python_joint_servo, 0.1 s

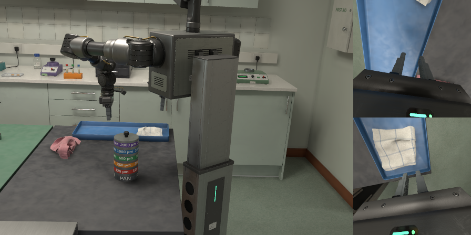R joints 94 14 -116 121 -63 -13 138, 404 -99 152, 5 7 -100, 82 -57 0, 20. L joints 91 26 -117 104 -62 -4 42, 480 195 122, -2 -4 -100, -83 55 0, 34. Torso joints 896. Base. Camera -1247 1080 743, 75 -59 -30, -60 -80 5
right.servo_j([1.640, 0.244, -2.027, 2.114, -1.097, -0.227, 2.412])
right.gripper.move(0.020)
left.servo_j([1.588, 0.460, -2.050, 1.817, -1.076, -0.064, 0.739])
left.gripper.move(0.034)
torso.move(0.896)
base.move(0.000, 0.000, 0.000)

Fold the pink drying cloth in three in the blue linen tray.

right.servo_j([1.633, 0.242, -2.031, 2.109, -1.094, -0.233, 2.408])
left.servo_j([1.579, 0.568, -2.096, 1.824, -1.042, -0.092, 0.641])
torso.move(0.899)
